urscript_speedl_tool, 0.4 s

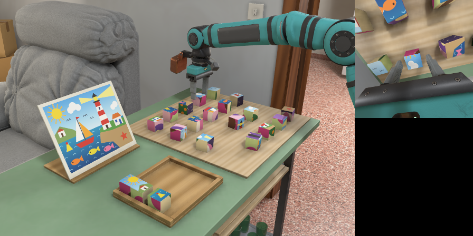R 91 524 1368, 0 100 0, -66 0 -76, 62. Camera 577, 0 42 91, 100 -1 0

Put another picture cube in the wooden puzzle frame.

speedl(in_tool([0.000, -0.002, 0.011, 0.00, 0.00, 0.00]), a=5)
rq_move(111)
